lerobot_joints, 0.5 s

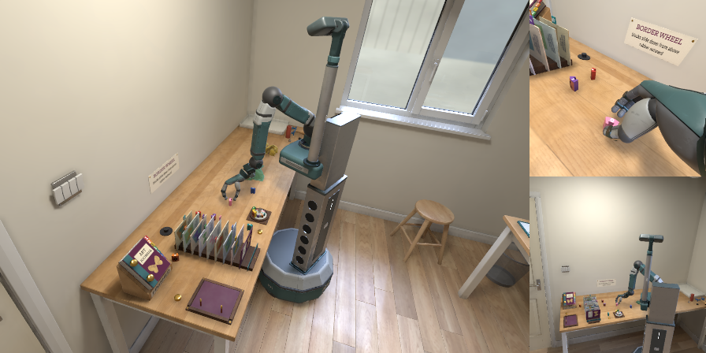R joints -67 50 127 -42 37, 226 467 44, -24 35 -90, 79 62 3, 30, tips 16 24 125, 21 69 126, 4 69 125. Torso joints 701. Base. Camera -641 1326 967, 51 -67 -53, -76 -65 9
{"j1.pos": -66.7, "j2.pos": 50.0, "j3.pos": 126.8, "j4.pos": -42.3, "j5.pos": 36.8, "grip.pos": 32, "thumb_x.pos": 15.6, "thumb_y.pos": 23.9, "thumb_z.pos": 124.8, "index_x.pos": 21.4, "index_y.pos": 69.1, "index_z.pos": 126.1, "middle_x.pos": 4.5, "middle_y.pos": 69.4, "middle_z.pos": 125.5, "t1.pos": 700.9, "forward.pos": 0.0, "left.pos": 0.0, "turn_left.pos": 0.0}

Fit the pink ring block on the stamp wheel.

{"j1.pos": -66.8, "j2.pos": 51.9, "j3.pos": 125.9, "j4.pos": -43.2, "j5.pos": 36.8, "grip.pos": 29, "thumb_x.pos": 15.0, "thumb_y.pos": 27.5, "thumb_z.pos": 124.8, "index_x.pos": 21.4, "index_y.pos": 65.1, "index_z.pos": 126.1, "middle_x.pos": 4.5, "middle_y.pos": 67.0, "middle_z.pos": 125.5, "t1.pos": 700.9, "forward.pos": 0.0, "left.pos": 0.0, "turn_left.pos": 0.0}
